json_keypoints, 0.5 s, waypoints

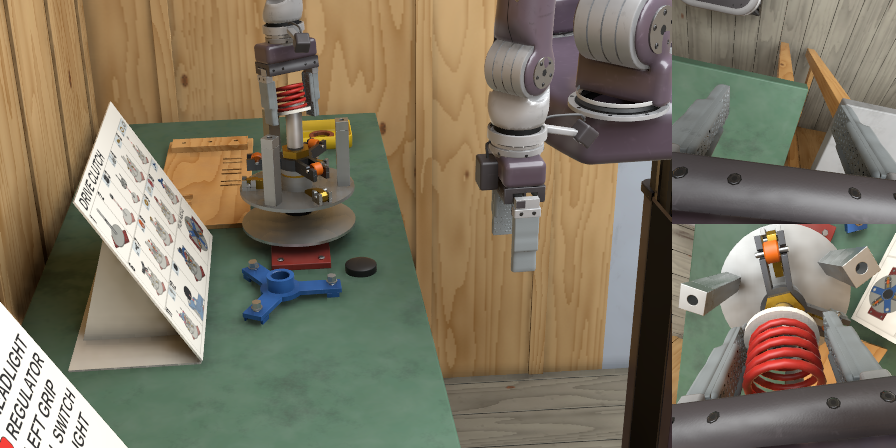R 471 -255 232, -5 10 -99, 89 46 1, 69. L 230 330 250, 0 0 -100, 0 100 0, 94. Base. Camera 539 1545 856, -7 -90 -42, -100 9 -3
{"right": {"points": [476.1, -267.9, 351.2, 431.0, -275.9, 231.8, 510.0, -235.0, 232.3]}, "left": {"points": [230.0, 329.6, 370.2, 229.8, 386.6, 250.2, 229.8, 272.6, 250.2]}, "base": [0.0, 0.0, 0.000]}

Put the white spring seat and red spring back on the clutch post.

{"right": {"points": [488.6, -288.5, 358.7, 432.2, -276.9, 244.4, 510.8, -235.4, 244.4]}, "left": {"points": [230.3, 329.3, 370.1, 230.1, 386.3, 250.1, 230.1, 272.3, 250.1]}, "base": [-0.1, 0.1, 0.000]}
